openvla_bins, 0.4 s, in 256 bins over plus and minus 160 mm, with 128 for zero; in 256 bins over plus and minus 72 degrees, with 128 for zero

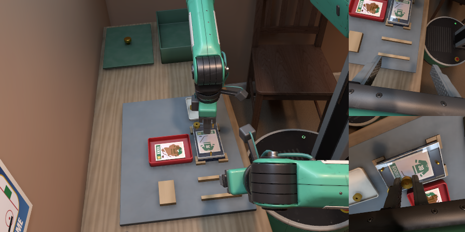R 98 31 986, 5 71 71, -9 71 -70, 20. L 158 136 740, -1 14 99, 99 -10 3, 90. Camera 1603, -6 -71 -70

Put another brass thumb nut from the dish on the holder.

131 153 102 124 72 72 1 128 128 128 128 128 128 208
